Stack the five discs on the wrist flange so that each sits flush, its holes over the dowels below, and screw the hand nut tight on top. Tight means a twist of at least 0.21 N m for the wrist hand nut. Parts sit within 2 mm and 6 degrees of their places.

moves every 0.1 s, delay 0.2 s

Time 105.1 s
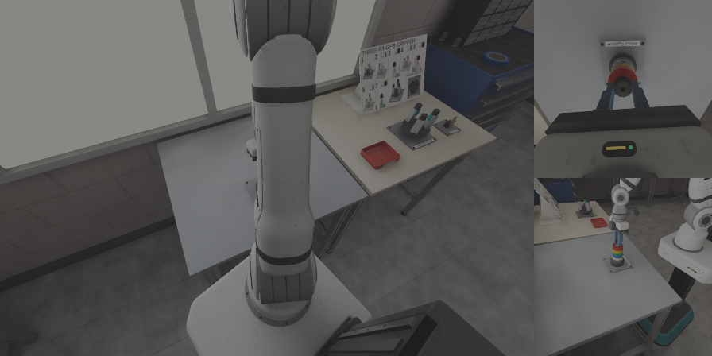C553 R501657374500600500409500458030e506524319

R500500500500500500510
R500500500500500500509
hold
hold
R500500500500499500500
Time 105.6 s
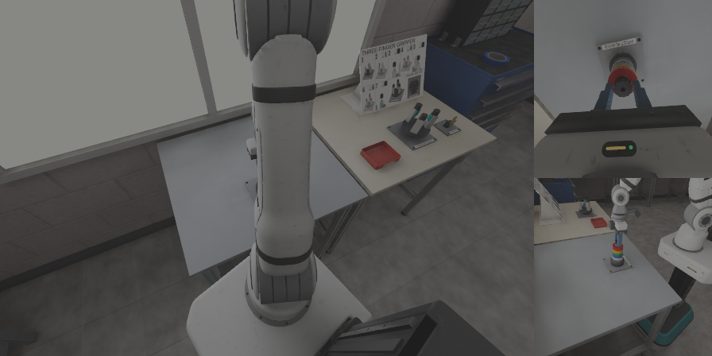C553 R501657374500600500406500467040e506524319

R500500500500482500500
R500500500500460500500
R500499500500445500500
R500499499500441500500
R500500500500440500500
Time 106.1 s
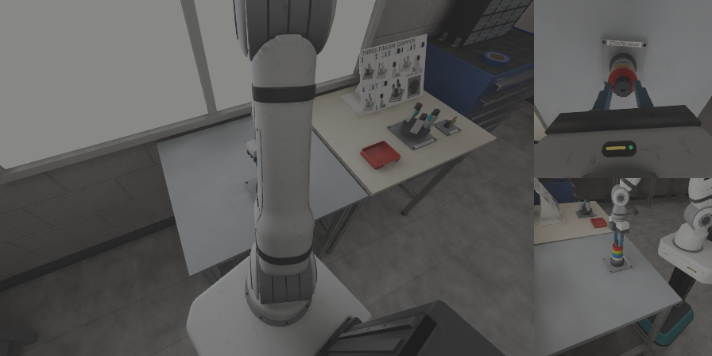C553 R501657374500600500430500429039e506524319

R500500500500440500500
R500500500500441501500
R500500500500441501500
R500500500500441500500
R500500500500441500500
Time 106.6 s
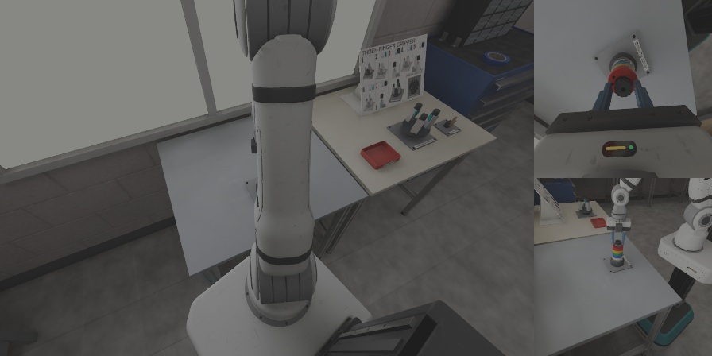C553 R501657374499600500515500401039e507524319

R500500500500441500500
R501500500500441500500
R501500500500440500500
R500499500500441500500
R500499500500441500500
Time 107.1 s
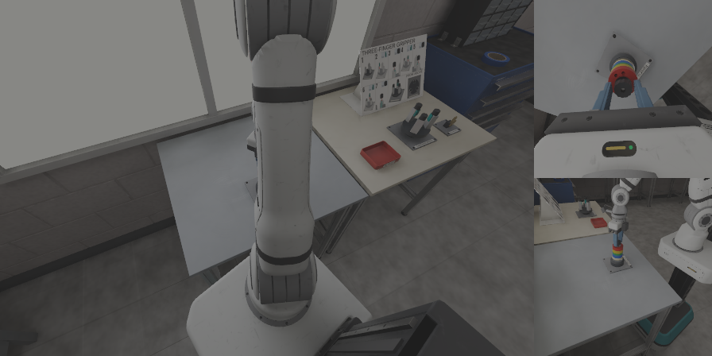C553 R501657374500600500596500472039e507524319

R500500500501441500500
R500500500500440500500
R500500500500441500500
R500500500500441500500
R500500500500441500500
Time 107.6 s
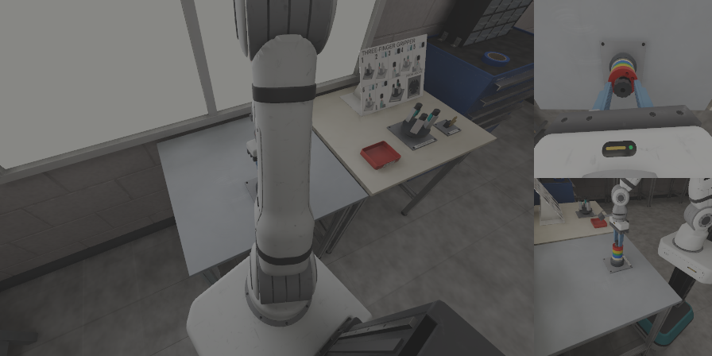C553 R501657374500600500574500567039e506524319

R500500500500441500500
R500500500500441500500
R500500500500441501500
R500499500500440501500
R500499500501440500500
